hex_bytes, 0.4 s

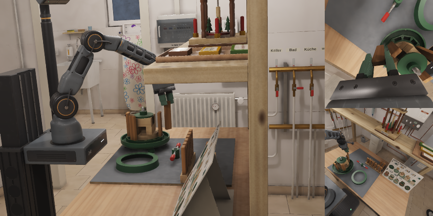R -2 431 1995, 16 97 -20, -78 0 -63, 30. Base. Camera 657, -1 22 97, 100 6 0

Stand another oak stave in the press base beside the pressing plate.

38286369F78B7FBA12C9D800800800
